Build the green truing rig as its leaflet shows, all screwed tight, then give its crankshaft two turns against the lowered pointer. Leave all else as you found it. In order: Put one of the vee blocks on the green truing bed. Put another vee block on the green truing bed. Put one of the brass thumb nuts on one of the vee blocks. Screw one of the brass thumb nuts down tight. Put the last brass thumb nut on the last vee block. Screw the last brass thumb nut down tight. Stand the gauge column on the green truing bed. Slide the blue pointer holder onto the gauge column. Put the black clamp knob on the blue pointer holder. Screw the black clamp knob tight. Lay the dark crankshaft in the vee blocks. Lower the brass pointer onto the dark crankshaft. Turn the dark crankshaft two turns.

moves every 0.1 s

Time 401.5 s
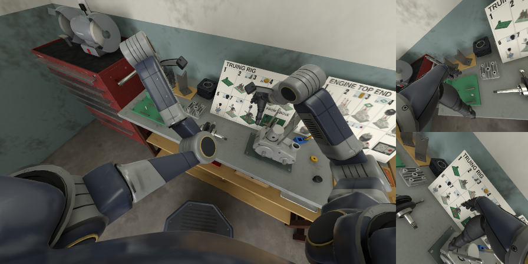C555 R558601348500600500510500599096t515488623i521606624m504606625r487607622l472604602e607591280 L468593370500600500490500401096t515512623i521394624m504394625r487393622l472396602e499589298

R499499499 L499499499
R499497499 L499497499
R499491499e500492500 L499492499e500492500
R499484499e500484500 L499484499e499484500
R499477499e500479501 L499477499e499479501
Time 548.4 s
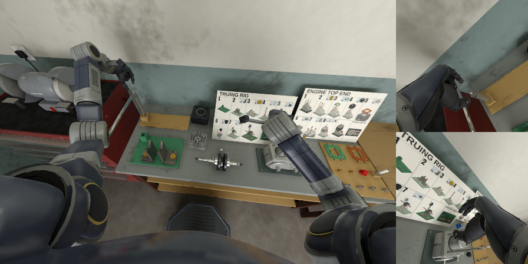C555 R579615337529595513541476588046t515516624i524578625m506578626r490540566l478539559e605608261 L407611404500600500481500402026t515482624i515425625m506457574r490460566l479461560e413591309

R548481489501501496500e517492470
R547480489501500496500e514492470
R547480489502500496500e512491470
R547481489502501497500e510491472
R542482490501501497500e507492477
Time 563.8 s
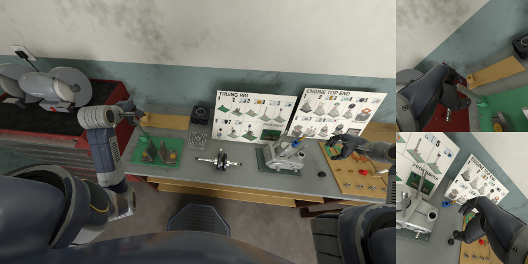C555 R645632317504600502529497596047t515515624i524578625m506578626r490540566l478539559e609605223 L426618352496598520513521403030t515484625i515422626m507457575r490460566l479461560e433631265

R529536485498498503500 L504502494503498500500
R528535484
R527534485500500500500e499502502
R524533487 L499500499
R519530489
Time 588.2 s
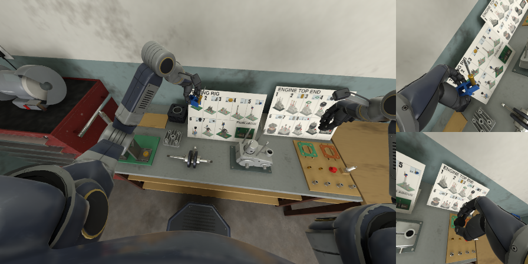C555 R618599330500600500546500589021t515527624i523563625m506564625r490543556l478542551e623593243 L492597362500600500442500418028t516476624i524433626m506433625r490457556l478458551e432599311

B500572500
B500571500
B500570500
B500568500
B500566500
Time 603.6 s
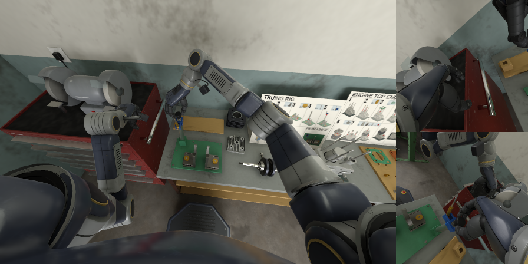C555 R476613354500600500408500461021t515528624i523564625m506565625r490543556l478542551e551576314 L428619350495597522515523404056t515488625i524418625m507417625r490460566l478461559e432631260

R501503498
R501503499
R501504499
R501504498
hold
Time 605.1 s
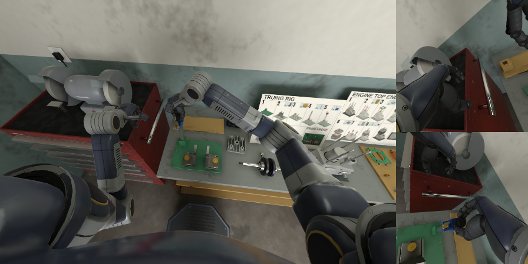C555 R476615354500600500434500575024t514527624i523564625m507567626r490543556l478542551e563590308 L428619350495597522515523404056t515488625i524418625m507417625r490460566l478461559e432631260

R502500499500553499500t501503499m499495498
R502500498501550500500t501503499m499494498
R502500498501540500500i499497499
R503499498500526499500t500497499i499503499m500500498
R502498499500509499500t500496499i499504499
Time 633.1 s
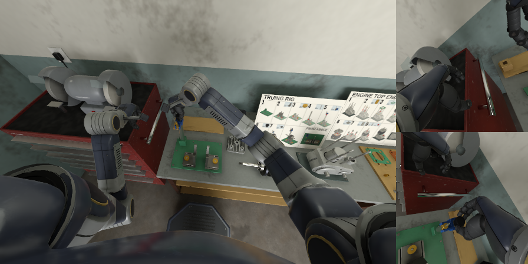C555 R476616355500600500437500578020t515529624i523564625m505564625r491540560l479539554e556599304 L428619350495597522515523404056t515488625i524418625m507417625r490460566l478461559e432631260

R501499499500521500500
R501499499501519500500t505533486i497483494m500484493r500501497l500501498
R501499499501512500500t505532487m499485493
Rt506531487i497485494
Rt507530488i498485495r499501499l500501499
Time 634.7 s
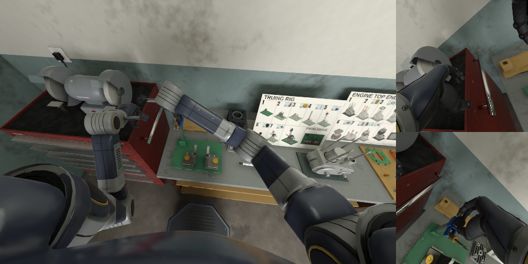C555 R476616355500600500503500600019t510530624i525563625m506565625r490543556l478542551e544597304 L429619350495597522515523404056t515488625i524418625m507417625r490460566l478461559e432631260

hold
Rt513524491i497488496m500487494
R502499499500500500500t505511498i498495499m499494498
R502499499500498500500t499500500i500501500m499500500
R502500499500497500500t500498500i500502500m499502500
R501500499500496500500t500498500i500503500m500503500e504498502
R501500498500491500500t500497500i500504500m500504500
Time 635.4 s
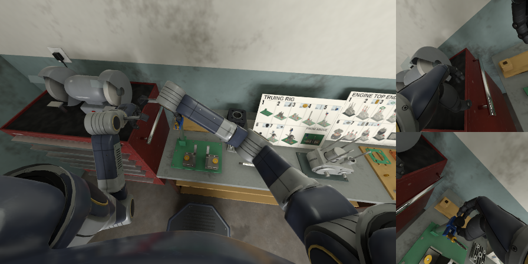C555 R476616355500600500499500600025t510527624i525565625m506567625r490543556l478542551e545597305 L428619350495597522515523404056t515488625i524418625m507417625r490460566l478461559e432631260

R501499498500484500500t502495500i499505500m500504500r500500503l501498502
R500499498499474500500t504496500m500502500r500499504l500499503
R500499499500466500500t504498500i499502500r500498507l501498506
R501499499500462500500t503500500l500500504
R501499499500462501500t502502500i499499500m501499500r500499506l501499505e520499500
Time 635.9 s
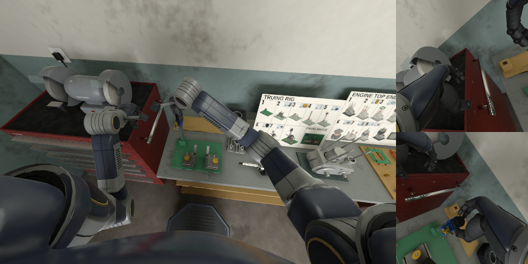C555 R476616355501600500449501586033t514523624i524570625m506571625r490541563l479540556e554599304 L428619350495597522515523404056t515488625i524418625m507417625r490460566l478461559e432631260

R501499499500468501500t501505500i499498500m500498500r500500503
R501499499500476501500t501501500i500499500m500499500r500500502
R501499499500487501500l500500501
hold
R501499498500499500500
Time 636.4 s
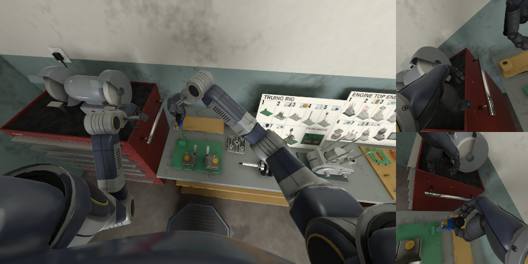C555 R476616355500600500421500562030t515524624i524569625m506569625r490540566l479539560e558598304 L428619350495597522515523404056t515488625i524418625m507417625r490460566l478461559e432631260

Rt500501500i500497500m500498500
Rt500509500i500495500m500495500
Ri500495500
Rt500504500m500495500
Rt501509497i499494498m500495498r500500499l500500499
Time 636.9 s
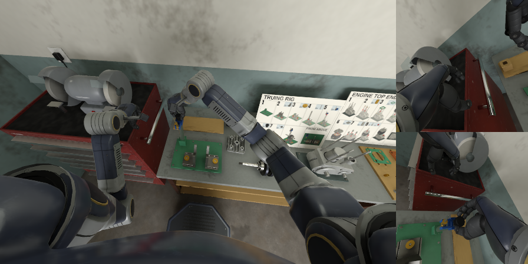C555 R476616355500600500421500562022t515528624i524565625m506565625r490540565l479539559e558598304 L428619350495597522515523404056t515488625i524418625m507417625r490460566l478461559e432631260

Rt502524492i498487496m500488495r500500497l500500497
Rt504536483i497481493m499483491
R501500499500506500500t504537483i497481493m499483492r500500497l501501497
R501499499501514500500t504537483i497480493m499482492r500500497l501501498
R500499499501519500500l501501498
R501500500500522500500i496481493r500500497l500500498
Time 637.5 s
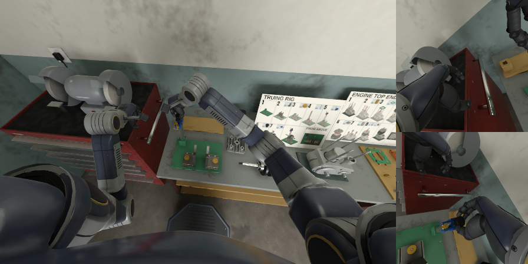C555 R476616355500600500437500577018t512530624i526562625m505565625r490540561l479540555e557599304 L428619350495597522515523404056t515488625i524418625m507417625r490460566l478461559e432631260

R501500500500521500500t508534485i496484494m500482492l500500498
R501499499500519500500t510531487i496485495m501483493r500501497l500500498
R502499499500513500500t512529488i496487495m501484493l500501498e496497502
Rt514527490i496489496m500485494r500501498l500501498
Rt514525491i496490496m499486494
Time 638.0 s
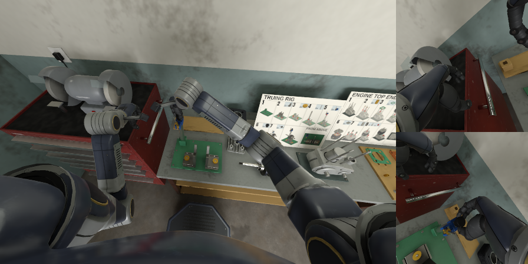C555 R476616355500600500456499590018t508530623i525561625m507566625r490541557l478541552e554599304 L428619350495597522515523404056t515488625i524418625m507417625r490460566l478461559e432631260

Rt515524491r499501499l500501499
Rt516523492i497490497r499501499
R502500500500509500500
R502500500500518500500t516526491i497488496r500501499
R501500499500522499500
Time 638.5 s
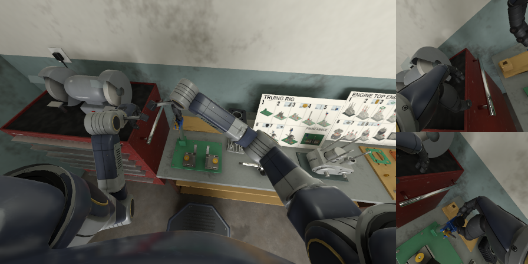C555 R476616355499600501471499596019t510530624i525563625m507565625r490542556l478542551e552599304 L428619350495597522515523404056t515488625i524418625m507417625r490460566l478461559e432631260

R501500499500524499500
R501500499500522500500t517526490i496487495m498487495
R501500499500520500500t514523492i496489496m499489496
R500499498500512500500t507509498i498495499m500497499
Rt498499500i501499500m501505501
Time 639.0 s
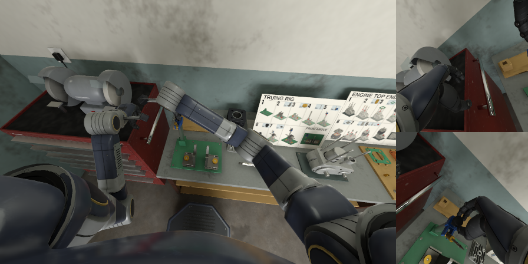C555 R477616355500600501503499600018t510530624i525565626m506561624r490543556l478542551e544597305 L428619350495597522515523404056t515488625i524418625m507417625r490460566l478461559e432631260

R497500498499498500500t499498500i501500500m501506501
R498500498499496500500t499496500i501501499m501507501
R500499498500496500500t501496500i500503499m500506500
R501499498t504490500i500510499m500510500r500500503l501498502
Rt505492500i499509500m499506500r500499504l500499503
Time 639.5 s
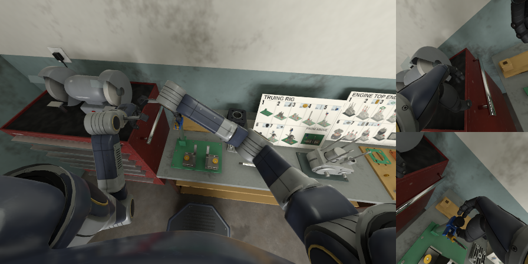C555 R476616355500600500498500600035t510522624i526572625m507573625r490542557l478541552e545597305 L428619350495597522515523404056t515488625i524418625m507417625r490460566l478461559e432631260

Rt505495501r500498507l501498506
Ri498501501l500499504
Ri499500500r500501503 Lt500502500i500498501
Rt501500500r500500502l500500502 Lt500508501i499491502m499494501r500502508l500500502
Rr500500502 Lt500516500i498484501m498486501r498493535l502503519
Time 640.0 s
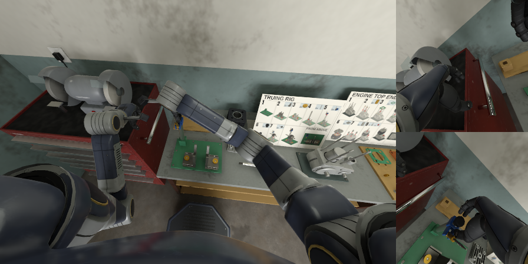C555 R476616355500600500498500600041t514519624i524575625m506575625r490541564l478540558e545597305 L428619350495597522515523404066t515494625i523411627m506414626r490461571l479461561e432631260

Lt500520498i497484499m498480500r496463553l498483544
Rr500499501l500500501 Lt500516498i498487497m498483499r496437544l493448544
Rr500499501 Lr498448521l490437523
Lr502471503l495458501
Lr501487498l500481493
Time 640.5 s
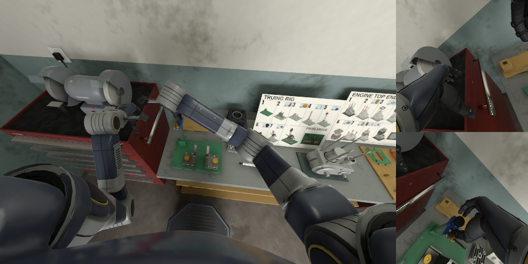C555 R476616355500600500498500600041t514519624i524575625m506575625r490540566l478540559e545597305 L428619350495597522515523404096t515512623i521397625m504394625r487400623l471403606e432631260

Rl501499501 Lm500499500r501492498l501492496
Ll500493497
Ll499495497
hold
hold
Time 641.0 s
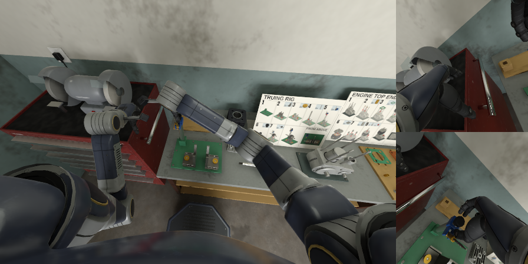C555 R476616355500600500498500600041t514519624i524575625m506575625r490540566l479539560e545597305 L428619350495597522515523404096t515512623i521396625m504394625r488394622l472396602e432631260

R501496499 Lt500491502i500503501m500504500r500504500l500502501
R501491499 Lt500483502i500511501m500512500r500512500l501508505
R502485498 Li500511500m500512500r500512500
R505480498500501500500t501501500m500501500e501489506 Lt500489500i500509499m500512500r500512500
R513480496501502500500t501505499i499498500m500498500l500500499e508492506 Lt500491499i500508499m500512500r500512500l500506503
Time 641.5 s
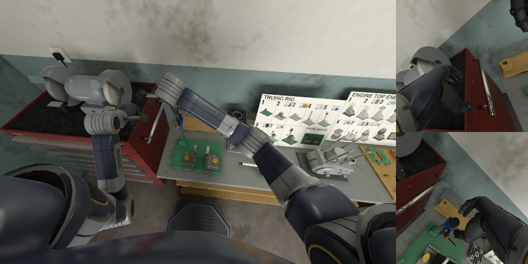C555 R478609354500600500499500600040t515519624i524575625m506575625r490540566l479539560e544594306 L428619350495597522515523404070t515494625i521409625m504408625r488409622l472404607e432631260

R524485494501502500500t500501500i500499500m500499500l500501500 Lt500490499i500512500m500512500r500512500l500507503
R536493492502503500500t500505499i500498500m500498500l500500499 Lt500488500i500512500m500512500r500512500l500514502
R544500491502504499500t500499500i500500501l500500501 Lt500490500i500512500m500512500r500511500l500514501
R549504489502504499500 Lt500495500i500502500m500501500r500505500
R550505488503505499500m500500501 Lt500501500i500502500m500502500r500502500l500500499
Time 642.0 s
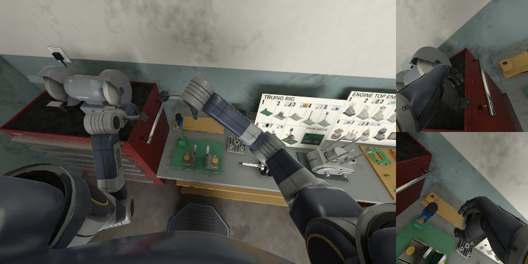C555 R499607350501600505506495600037t515521624i524574626m506573625r490540566l479539560e558600303 L428619350495597522515523404043t515481624i521424625m504422625r488424622l472421609e432631260

R550505489503505499500e536516482 Lt500499500i500502500m500502500r500502500l500503500
R550505489502505499500i500500499e536515480 Lt501488498i500509499m500507499
R551506489502505499500l500500499e533516476 Lt500497500i500502500m500501500
R551506489502504499500e531517472 Lt500488498i500506499m500504499
R551506489503504499500e528517468 Lt499505501i500497501m500500501
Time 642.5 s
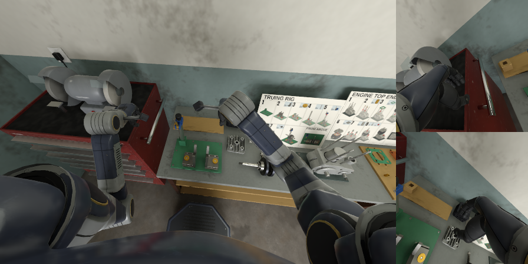C555 R527611345503599510514490598037t515521624i524573625m506573626r490540566l478539559e577610291 L428619350495597522515523404029t516473623i521430625m504428625r488426622l472424609e432631260

R550506489503505498500e525516466 Li500498500
R550505489503505498500e522515463 Lm500499500
R550505489502505499500e518515460 Li500499500
R550506489502505499500e514515459
R550506489503505499500e509515458
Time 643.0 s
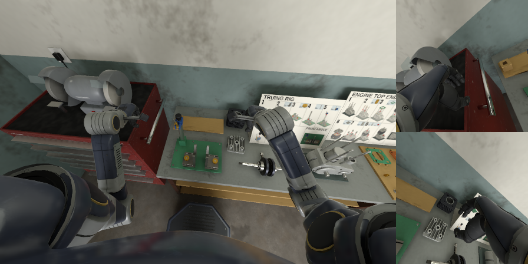C555 R555614340506599515523484596037t515521624i524573625m506573626r490540566l478539559e588619269 L428619350495597522515523404038t515479624i521427625m504427625r488426622l472424609e432631260

R549505489503505499500e503514457
R549505489503505499500e497513459
R550506489503505499500e493512462
R549506489503504499500
R544505490502504499500
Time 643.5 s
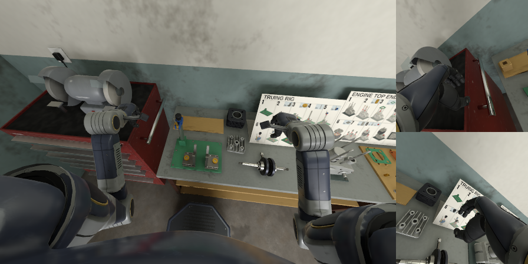C555 R583617335508598520531479593037t515521624i524573625m506573626r490540566l478539559e586626247 L428619350495597522515523404038t515479625i521427625m504427625r488426622l472424609e431631261

R537504491502504499500
R526503494
R516501496501502500500
R507500497
R502500498
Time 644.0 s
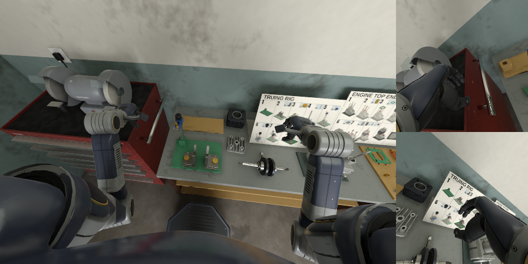C555 R593619333509597521535477591037t515521624i524573625m506573626r490540566l478539559e583628241 L428619350494597522515523404038t515479625i521427625m504427625r488426622l472424609e431631260

hold
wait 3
R498499500 L499500499
hold
R499500499
hold
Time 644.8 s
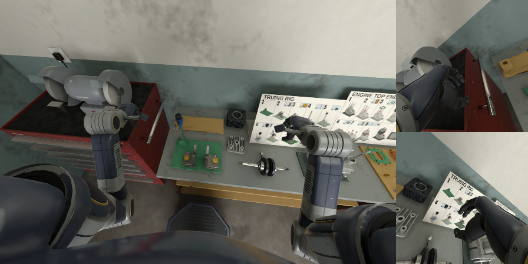C555 R593619333509597521535477591037t515521624i524573625m506573626r490540566l478539559e582628241 L428619350495597522515523404038t515479625i521427625m504427625r488426622l472424609e431631260

hold
hold
B496500500
B484500500
B471500500
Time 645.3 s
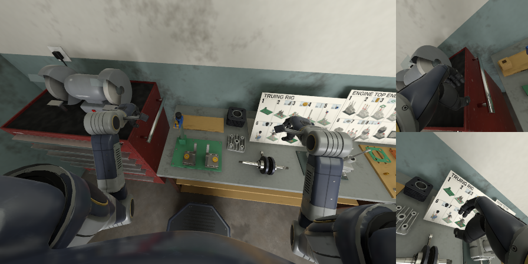C556 R592619332509597520535478591037t515521624i524573625m506573626r490540566l478539559e582628240 L428620349494598521515522404038t515479625i521427625m504427625r488426622l472424609e431631259

B466501499
B472501499
B486500500
hold
L501504510499500500500
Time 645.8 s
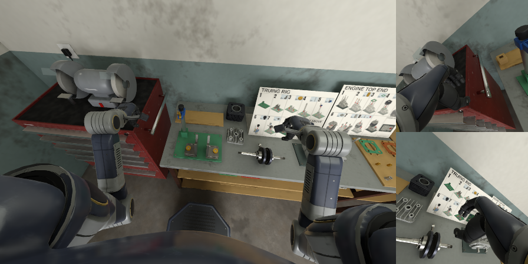C555 R593619334509597521535477591037t515521624i524573625m506573626r490540566l478539559e583628243 L428619351495597523515523404038t515479625i521427625m504427625r488426622l472424609e432631262

hold
hold
L499497493
R499497495
hold
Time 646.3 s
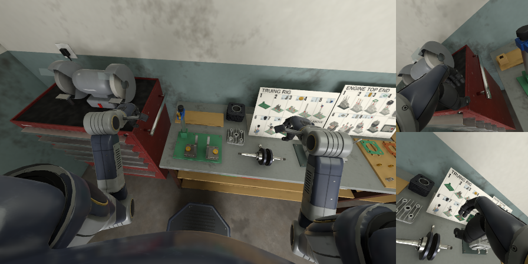C555 R593618333509597522535477591037t515521624i524573625m506573626r490540566l478539559e582628242 L428619351495597523516523404038t515479625i521427625m504427625r488426622l472424609e432631261

hold
hold
hold
Rt500496501i500505501m500502500r500500501
Rt500486502i499513502m500511501r500499514l501498505
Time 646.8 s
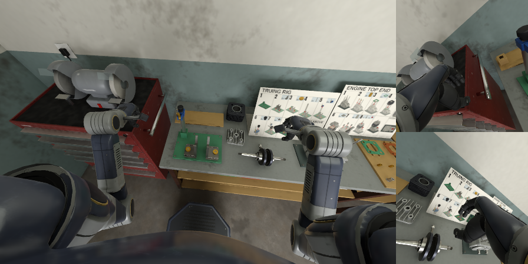C555 R593618333509597521535477591042t515519624i524576626m506574626r490540567l478539559e582628241 L428619350495597522515523404038t515479625i521427625m504427625r488426622l472424609e431631260

Rt500476501i498524501m499522501r498511539l501501526
Rt500473499i498523499m498524501r495544553l497524546
Rt500480497i498515498m498522498r496567539l492560538
Ri499509498r499550516l492562516
Rr502527500l496537498
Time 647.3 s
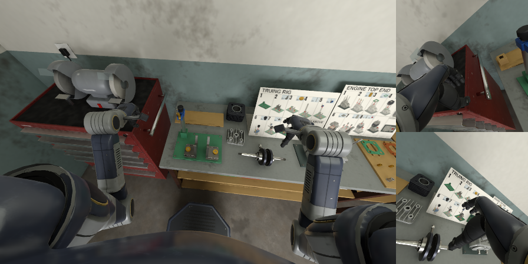C555 R593619333509597521535477591096t515488623i521604625m504605625r486600623l472596606e582628241 L428619350495597522515523404038t515479625i521427625m504427625r488426622l472424609e431631260

Rr502509498l500512495
Rl501506497
Rr500502499
hold
hold
R503505497499499502500 L505500496
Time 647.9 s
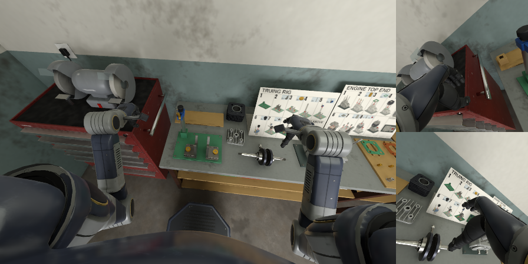C555 R593619333509597521535477591096t515488623i521604625m504606625r488607621l472605602e582628241 L428619350495597522515523404038t515479625i521427625m504427625r488426622l472424609e431631260

R506511496498497503500t500508501i500496500m500495500r500495500l500497502 L513501493500501499500
R512521493498495506500t500516501i500489500m500487500r500487500l500491505 L525501490499502498500
R518530491496493509500t500515501i500490500m500487500r500488500 L534502486498502498500
R522538489495491511500t500513500i500493499m500487500r500488500l500491504 L542503483498503498500
R523542489494490512500t500513500i500491499m500488500r500488500l500490503 L548504481498504497500
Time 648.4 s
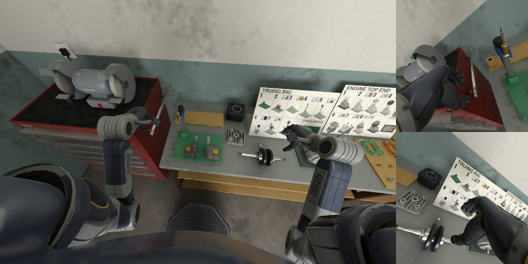C555 R600632330494599515526487596072t515504624i521592626m504592625r488593621l472595607e578629237 L443620345498598521513521403038t515479625i521427625m504427625r488426622l472424609e438633257

R523543489494491512500t500514500i500489500m500488500r500488500l500490502e508496493 L550504480498504497500
R521541489495491511500t500512500i500489500m500488500r500488500l500488501e512495495 L549504481498503497500
R516535492497493508500t500503500i500488500m500490500r500490500l500488500e509497498 L549504481497503496500
R510527495498496505500t500502500i500495500m500495500r500495500l500495500e505498500 L548505481497504496500
R504518497498498502500t500502500i500495500m500497500r500496500l500496500 L547504481498504497500
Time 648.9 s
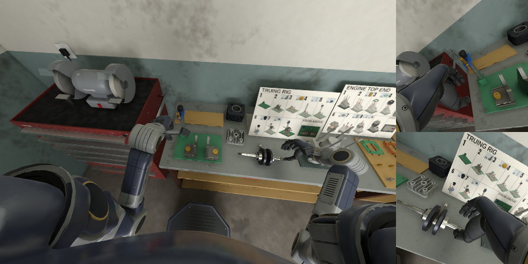C555 R609653325475597504514499599042t515518624i521575625m504575625r488576621l472577609e581628235 L471623334506599516507516402038t515479625i521427625m504427625r488426622l472424609e441633255

R500510498t500499500i500499500m500501500 L548505481498503497500
R498504499500500500500t500506499i500495499m500498500 L548506483497503496500
Rt500501500i500499500m500499500 L548508486497504496500e494495533
Rt500507499i500496500m500498500 L549511492497504497500
Rt500499500i500501500 L549514497497504497500
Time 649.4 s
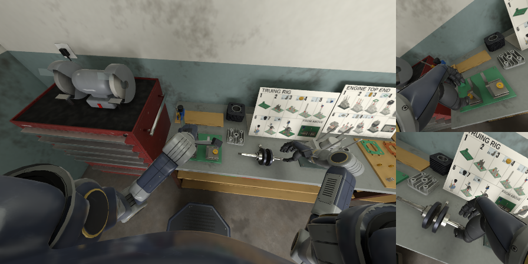C555 R609656325474597503513500599036t515522624i521572625m504573625r488574621l472576609e581628235 L499627327512599511502511401038t515479625i521427625m504427625r488426622l472424609e440631269

R500499499 L549516500498504496500
L549517501498503496500
Rm500501500 L549518502497503497500
L549518503497504496500
L549518504497504496500e521488524
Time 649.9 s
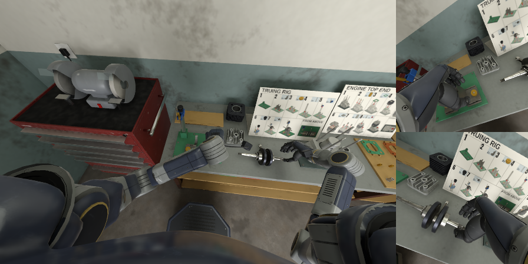C555 R609656325474597503513500599037t515521624i521573625m504573625r488574621l472576609e581628235 L527637328518598505496506400038t515479625i521427625m504427625r488426622l472424609e448626284

L549518504498503496500e523487522
L549517504498503496500e526487518
L548517503498504496500e528487514
L545518503498504497500
L540519503498503497500
